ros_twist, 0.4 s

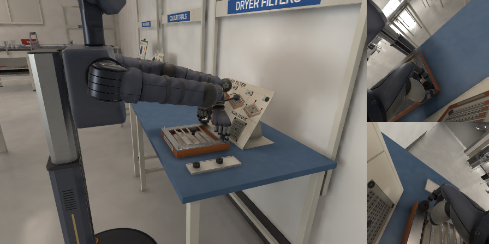R 565 -59 917, -1 -1 -100, -15 -99 1, 9, tips 9 31 123, 15 65 125, 7 45 63, -10 43 56, -22 42 51. L 575 178 917, 0 1 -100, 100 -6 0, 11, tips 14 -27 124, 18 -63 125, 7 -45 63, -10 -43 56, -22 -42 51. Base. Camera 34 -962 1388, 32 88 -36, 94 -34 0

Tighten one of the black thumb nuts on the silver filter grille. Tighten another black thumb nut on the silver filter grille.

right_twist: {linear: {x: 0.000, y: 0.000, z: 0.000}, angular: {x: 0.00, y: 0.00, z: 0.00}}
right_gripper: {position: 0.027}
right_thumb: {thumb_x: 0.011, thumb_y: -0.033, thumb_z: 0.003}
right_index: {index_x: 0.000, index_y: 0.023, index_z: 0.001}
right_middle: {middle_x: 0.000, middle_y: -0.006, middle_z: 0.018}
right_ring: {ring_x: 0.000, ring_y: -0.006, ring_z: 0.018}
right_little: {little_x: 0.001, little_y: -0.008, little_z: 0.011}
left_twist: {linear: {x: 0.000, y: 0.000, z: 0.000}, angular: {x: 0.00, y: 0.00, z: 0.00}}
left_gripper: {position: 0.029}
left_thumb: {thumb_x: 0.003, thumb_y: 0.027, thumb_z: -0.002}
left_index: {index_x: -0.005, index_y: -0.038, index_z: 0.001}
left_middle: {middle_x: 0.000, middle_y: 0.002, middle_z: 0.013}
left_ring: {ring_x: 0.000, ring_y: 0.009, ring_z: 0.014}
left_little: {little_x: 0.001, little_y: 0.008, little_z: 0.009}
cmd_vel: {linear: {x: 0.000, y: 0.000}, angular: {z: 0.000}}
